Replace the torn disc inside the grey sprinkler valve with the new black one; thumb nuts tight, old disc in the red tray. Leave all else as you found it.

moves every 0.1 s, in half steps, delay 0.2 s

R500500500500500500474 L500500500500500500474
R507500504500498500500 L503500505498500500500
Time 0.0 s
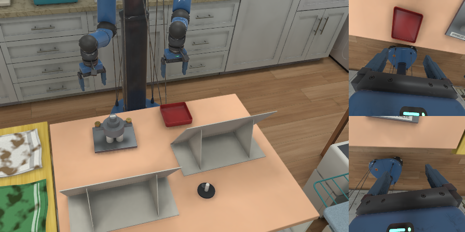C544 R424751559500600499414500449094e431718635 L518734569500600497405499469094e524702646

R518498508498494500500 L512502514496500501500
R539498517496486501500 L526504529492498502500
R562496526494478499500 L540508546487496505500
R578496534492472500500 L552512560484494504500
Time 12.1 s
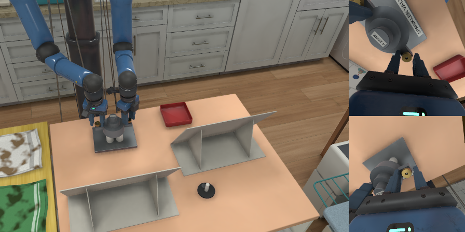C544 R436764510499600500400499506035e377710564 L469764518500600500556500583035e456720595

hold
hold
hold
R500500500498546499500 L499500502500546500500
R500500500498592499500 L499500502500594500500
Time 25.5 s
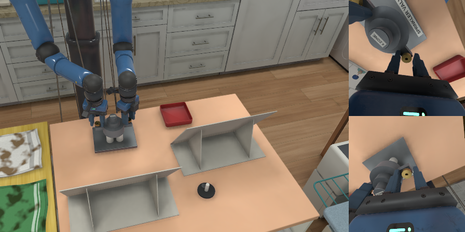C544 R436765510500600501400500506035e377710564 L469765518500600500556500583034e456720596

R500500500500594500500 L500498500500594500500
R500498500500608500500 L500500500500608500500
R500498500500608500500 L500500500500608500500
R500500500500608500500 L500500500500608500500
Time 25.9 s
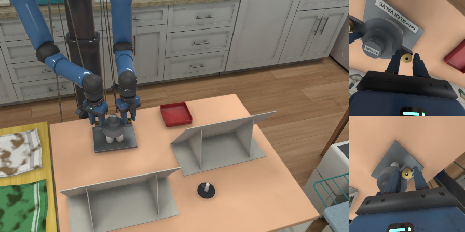C544 R436765510500600500425500566035e377710563 L469765518500600500595500530034e456720595

R500500500500608500500 L500500500500608500500
R499500502500610500500 L500500500500610500500
R499500502500610500500 L500498500500610500500
R500500500500608500500 L500498500500608500500
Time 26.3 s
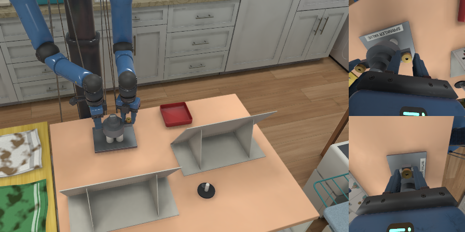C544 R436765510500600500499500600035e377711564 L469765518500600500586500449034e456720595

R500500500500608500500 L500500500500608500500
R500498500502608501500 L500500500500608500500
R500498500502608501500 L500500500500608500500
R500500500500610500500 L500500500500610500500
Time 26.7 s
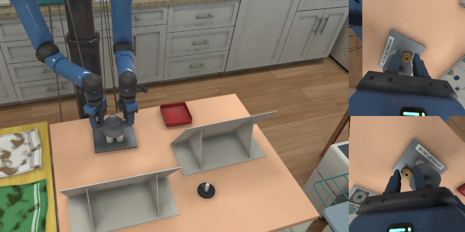C544 R436765510500600500566500575035e377711564 L469765518500600500531500405034e456720595

R500500500500610500500 L500500500500610500500
R500500500500608500500 L499498502500608500500
R500498500500604500465 L499498502500604500465
R499498502500584500500 L500500500498584499500
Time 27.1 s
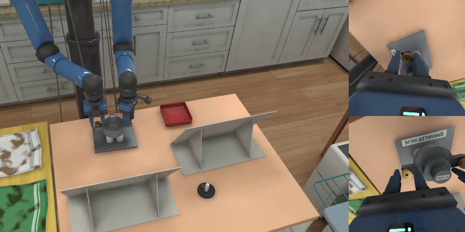C544 R436765510500600500600500491035e377710564 L469765518500600500441500419034e456720595

R500500500500552500500 L500500500498552499500
R500500500500486500500 L500500500500486500500
R500498500500422500500 L500498500500422500500
R500498500500396500500 L500498500500396500500
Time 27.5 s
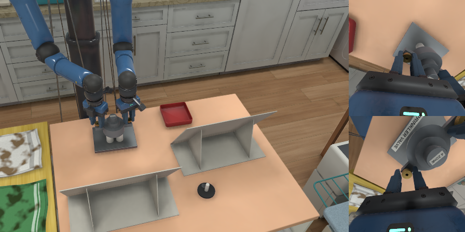C544 R436765510500600500598500478024e377710564 L469765518500600500431500428022e456720596

R500498500500392500500 L500498500500392500500
R500498500500390500500 L500498500500390500500
R500498500500390500500 L500498500500390500500
R500498500500392500500 L500498500500392500500
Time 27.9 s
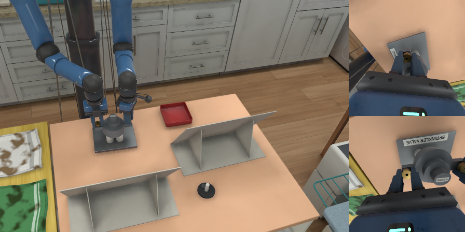C544 R436765510500600500587500549023e377710564 L469765518500600500497500400022e456720595

R500498500500392500500 L500498500500392500500
R500498500500392500500 L500498500500390500500
R499498502500390500500 L500498500500390500500
R499498502500390500500 L500498500500392500500
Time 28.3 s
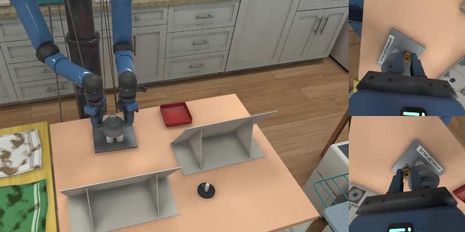C544 R436765510500600500523500597023e377710564 L469765518500600500572500431022e456720595

R499498502500392500500 L500498500500392500500
R499498502500392500500 L500498500500392500500
R499498502500390500500 L500498500500390500500
R499498502500392500500 L500498500500392500500
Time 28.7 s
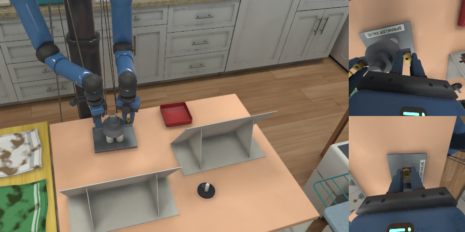C544 R436765510500600500443500582023e377711564 L469765518500600500600500507022e456720595

R499498502500396500512 L500498500500396500512
R499498502500414500500 L500498500500414500500
R499498502500440500500 L500498500500440500500
R499498502500468500500 L499500502500468500500
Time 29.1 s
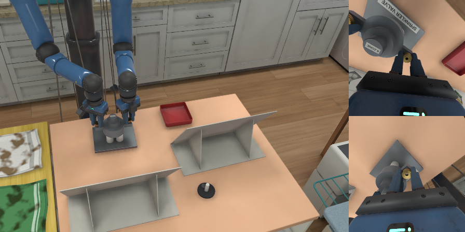C544 R436765510500600500402500520023e377711564 L469764518500600500568500574026e456720595

L499500502
hold
R500500500
hold
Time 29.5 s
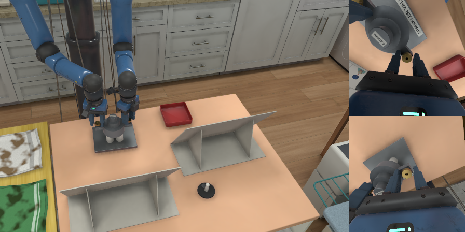C544 R436764510500600500400500506035e377711564 L469764518500600500556500583034e456720595

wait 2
R500500500500546500500 L499500502500546500500
R500500500500594500500 L499500502500592500500
R500500500500608500500 L500500500500608500500
R500498500500608500500 L500498500500610500500
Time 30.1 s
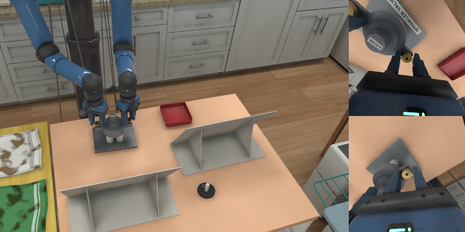C544 R436765510500600500413500549035e377711564 L469765518500600500587500550034e456720595

R500498500500608500500 L500498500500608500500
R500500500500608500500 L500500500500608500500
R499500502500610500500 L500500500500610500500
R499498502500610500500 L500500500500610500500
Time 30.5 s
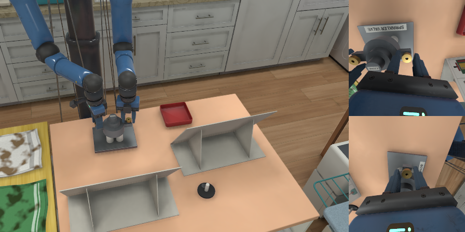C544 R436765510500600500468500595035e377711564 L469764518500600500598500479034e456720595

R500500500500608500500 L500500500500608500500
R500500500501608498500 L500500500500608500500
R500500500501610498500 L500498500500608500500
R500500500500610500500 L500498500500608500500
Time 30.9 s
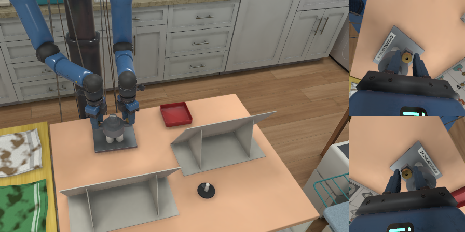C544 R436764510500600500549500587035e377711564 L469765518500600500550500413034e456720595

R500500500500608500500 L500500500500610500500
R500498500500608500500 L500500500500610500500
R500498500500608500500 L499500502500608500500
R500500500500604500465 L499498502500604500466
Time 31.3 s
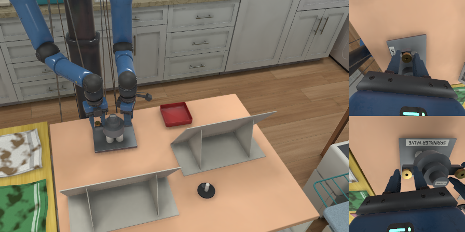C544 R436765510500600500598500522035e377711564 L469765518500600500468500405034e456720595

R499500502500586500500 L500498500500586500500
R500498500500552500500 L500500500500552500500
R500500500500486500500 L500500500500484500500
R500500500500422500500 L500500500500422500500
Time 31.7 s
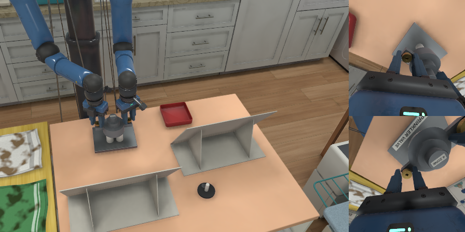C544 R436764510500600500593500463023e377710564 L469764518500600500421500439023e456720595

R500500500500396500500 L500500500500396500500
R500500500500392500500 L500500500500392500500
R500500500500390500500 L500500500500392500500
R500500500500390500500 L500500500500390500500
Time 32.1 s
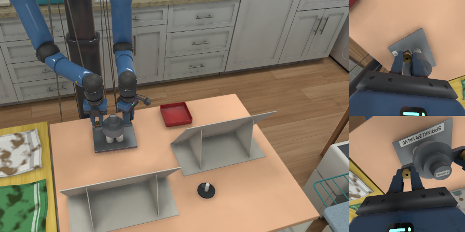C544 R436764510500600500592500539023e377711564 L469764518500600500486500401023e456720595

R500500500500392500500 L500500500500390500500
R500500500500392500500 L500500500500392500500
R502500501500390500500 L500500500500392500500
R502500501500390500500 L500500500500392500500
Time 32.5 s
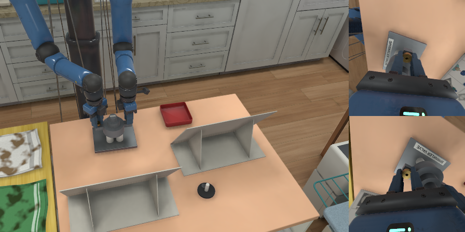C544 R436764510500600500533500594023e377711564 L469764518500600500564500423023e456720595

R502500501500392500500 L500500500500390500500
R502500501500392500500 L500500500500390500500
R501500503500390500500 L500500500500392500500
R501500503500390500500 L500500500500392500500
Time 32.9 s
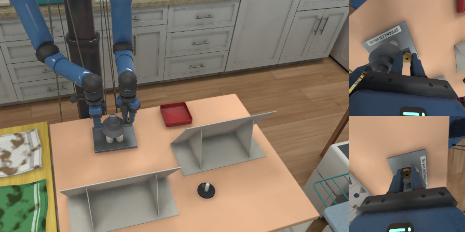C544 R436764510500600500452500588023e377711564 L469764518500600500600500497023e456720595

R501500503500392500500 L500500500500392500500
R501500503500396500512 L500500500500394500512
R501500503500414500500 L500500500500414500500
R501500503500440500500 L500500500500440500500
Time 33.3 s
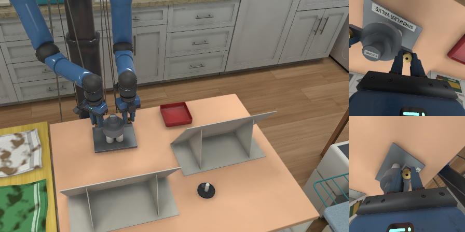C544 R436764510500600500404500527023e377710563 L469764518500600500572500569023e456720595

R501500503500468500500 L500500500500468500500
hold
hold
hold
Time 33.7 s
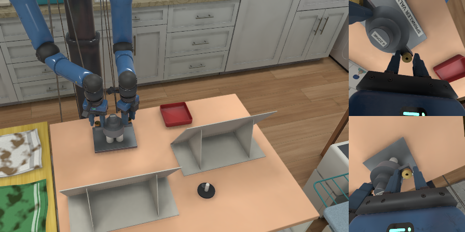C544 R436764510500600500400500506035e377710564 L469764518500600500556500583035e456720595

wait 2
R498500499500544500500 L500500500500544500500
R500498500500586500500 L500500500500586500500
R500498500500600500500 L500500500500600500500
R500500500500602500500 L499500502500602500500
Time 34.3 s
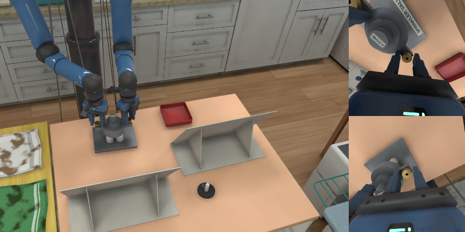C544 R436764510500600500404500529035e377710564 L469764518500600500574500567035e456720595

R499500502500602500500 L499498502500602500500
R499500502500602500500 L500498500500602500500
R500500500500602500500 L500500500500602500500
R500500500500600500500 L500500500500602500500
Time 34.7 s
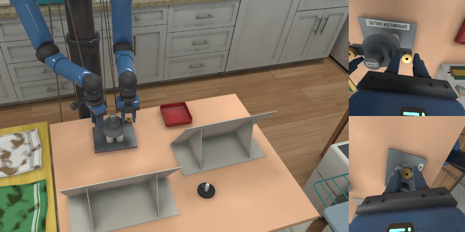C544 R436764510500600500452500588035e377711564 L469764518500600500600500496035e456720595

R500500500500600500500 L500500500500602500500
R500500500502602501500 L500500500500600500500
R500500500502602501500 L500500500500600500500
R500498500500602500500 L500498500500602500500
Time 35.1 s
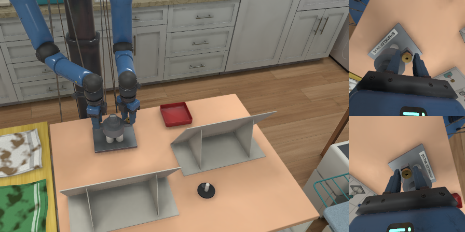C544 R436764510500600500528500596035e377710564 L469764518500600500568500427035e456720595

R500498500498602499500 L500498500500602500500
R500500500500598500465 L499500502498598499465
R499500502500576500500 L499500502498576499500
R499498502500544500500 L500500500500544500500
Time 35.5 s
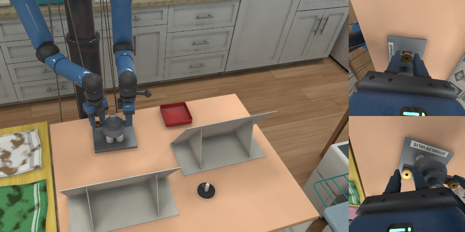C544 R436764510500600500591500541035e377710564 L469764518500600500488500401035e456720595

R500498500500482500500 L500500500500482500500
R500500500500426500500 L500500500500426500500
R500500500500402500500 L500498500500402500500
R500500500500398500500 L500498500500398500500
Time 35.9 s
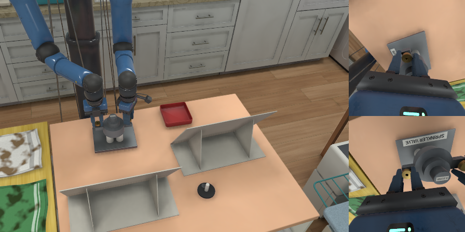C544 R436764510500600500592500540023e377711564 L469764518500600500487500401023e456720595

R500500500500398500500 L500498500500398500500
R502500501500398500500 L500498500500398500500
R502500501500398500500 L500498500500398500500
R502500501500398500500 L500498500500400500500
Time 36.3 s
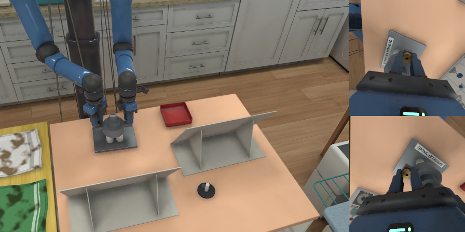C544 R436764510500600500537500593023e377711564 L469764518500600500561500421023e456720595

R502500501500398500500 L500498500500398500500
R502498501500398500500 L500498500500398500500
R501498503500398500500 L499498502500398500500
R501498503500398500500 L499496502500398500500
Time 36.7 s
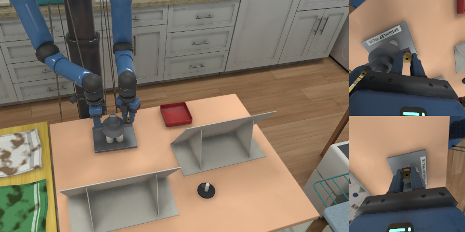C544 R436764510500600500461500592023e377711564 L469764518500600500599500487023e456720595

R501496503500398500500 L499496502500400500500
R501494503500402500500 L499494502500402500500
R501494503500424500500 L500492500500424500500
R501492503500450500500 L500492500500450500500
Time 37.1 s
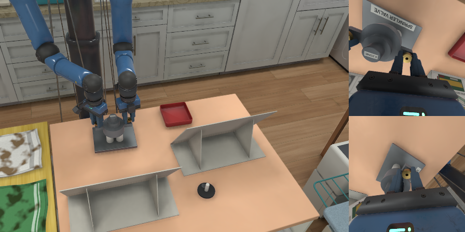C544 R436764509500600500407500538023e377711564 L469764518500600500580500560023e456720595

R501492503500474500500 L500492500500474500500
hold
hold
R501492503500500500512 L499492502500500500512
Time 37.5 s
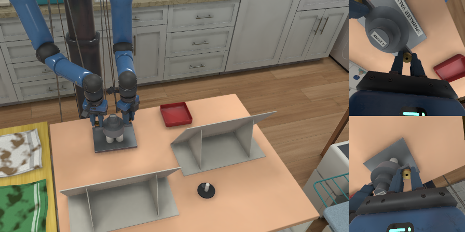C544 R436764509500600500400500506023e377711564 L469764518500600500556500583023e456720595

hold
hold
hold
L499494502
hold
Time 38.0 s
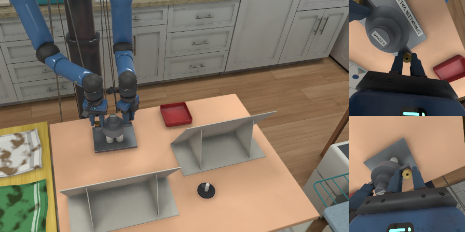C544 R436763510500600500400500506035e377710563 L469764518500600500556500583035e456719595

R498500499500508500500 L500502500500508500500
R498502499500548500500 L500502500500548500500
R500502500500588500500 L499502502500588500500
R500502500500606500500 L499500502500604500500
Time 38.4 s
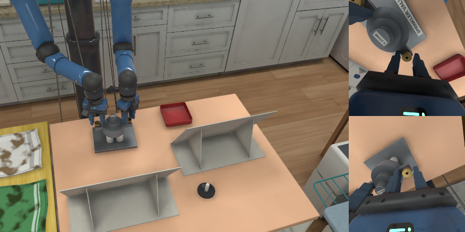C544 R436763510500600500401500513035e377710564 L469763518500600500562500578035e456720595

R499500502500608500500 L499500502500608500500
R499500502500608500500 L500502500500610500500
R500502500500608500500 L500502500500608500500
R500502500500610500500 L500502500500608500500
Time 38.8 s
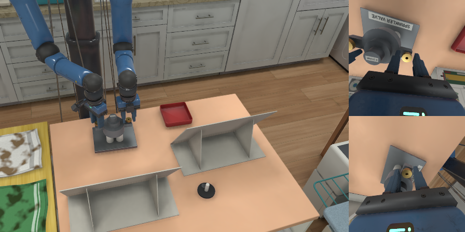C544 R436764510500600500440500580035e377711564 L469764518500600500600500510035e456720595

R500502500502606501465 L500502500500606500465
R500502500502588501500 L500500500500588500500
R500500500500556500500 L500500500500556500500
R500498500498488499500 L500500500500488500500
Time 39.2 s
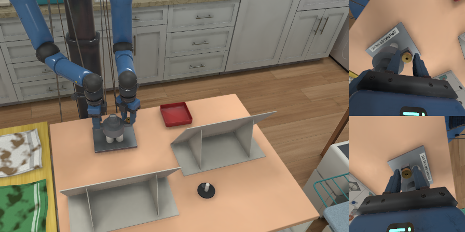C544 R436764510500600501517500599035e377710563 L469764518500600500576500435035e456720595

R499498502500424500500 L500500500501424498500
R499498502500396500500 L500498500501396498500
R499498502500390500500 L500498500500392500500
R499498502500390500500 L500498500500392500500
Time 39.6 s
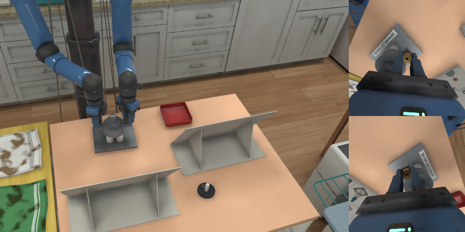C544 R436764510500600500494500600023e377711564 L469764518500600501589500454022e456720595

R499498502500390500500 L500496500500390500500
R499496502500392500500 L500496500500390500500
R500494500500396500500 L500494500500394500500
R500494500500412500500 L500492500500412500500
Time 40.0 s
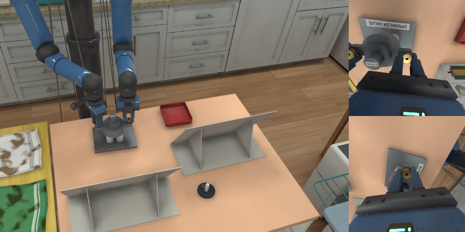C544 R436764510500600500422500562023e377711564 L469764518500600500594500535022e456720595

R499494502500436500500 L500492500500436500500
R499496502500464500500 L499496502500466500500
hold
R500500500 L500500500500498500500
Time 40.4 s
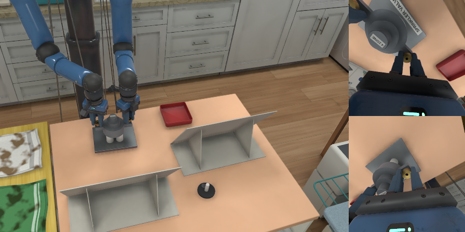C544 R436763510500600500400500506023e377710564 L469763518499600500557500582022e456720595

hold
hold
R500490500 L499490502
R500482500 L499482502
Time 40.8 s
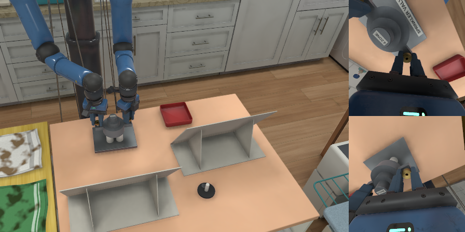C544 R436763510500600500400500506023e377710564 L469763518499600500556500583022e456720595

R500484500 L500484500
R498488499 L502490501
R488492497501498503500 L511494500500496500500
R474498494502496505500 L522498498500492500500
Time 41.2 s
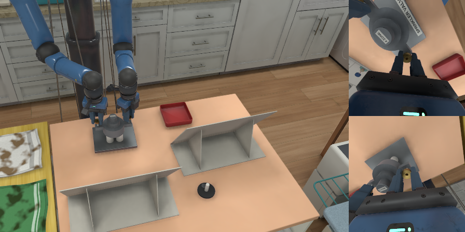C544 R436760510500600500400500506023e377710563 L469760518499600500556500583022e456720594

R458514492503494508500 L537514499501486498500
R447534488502490505500 L546534503501482498500
R447562488500488500500 L544560509500482500500
R454582491499490497500 L537582515498482499500
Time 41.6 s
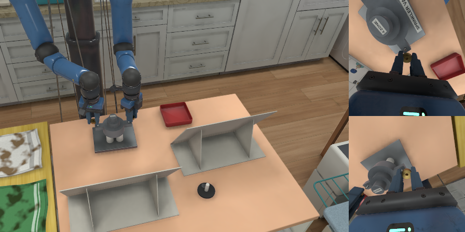C544 R427764508496600502400496501023e374711563 L477764518500600501548500588022e457719594

R461586491498490495500 L532586517498484499500
R467578491496490494500 L530580516500486500500
R475562497497492497500 L523562511501490498500
R484544496 L512542507499494497500
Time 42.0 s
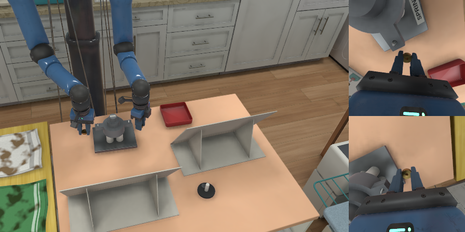C544 R419780506498600501400498494023e368714566 L484780521499600500538500593022e457720595

R493530497499498497500 L505530504
R498520499499500497521 L501522503500498500522
R499512502 L500510500
L500502500
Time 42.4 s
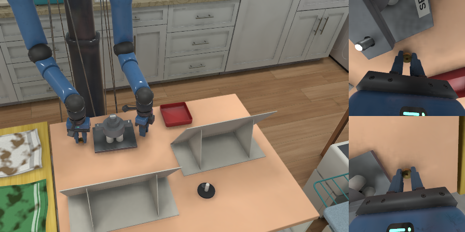C544 R416790505500600500400500491023e367714566 L487790522500600500533500594022e457720595

L500500500
hold
hold
hold
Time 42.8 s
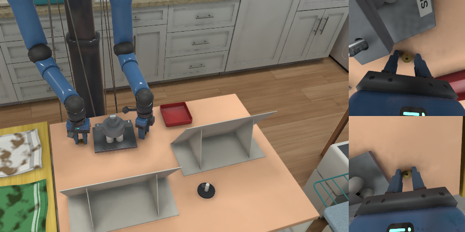C544 R416790505500600500400500491042e367714566 L487790522500600500533500594044e457720595

hold
R499488502 L500488500
R501472503500500500512 L499478502
R504452512496504494500 L498468506496502499500
R509436527491508486500 L496464509493504495500
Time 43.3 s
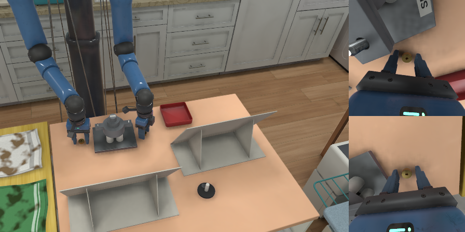C544 R416789505500600500400500491044e367714567 L487789522500600500533500594044e457720596

R515424538487510478500 L494460515487506490500
R524418544487512473500 L491458522482510486500
R543422538488512470500 L487458527479510483500
R563428525490512466500 L483460528478510480500
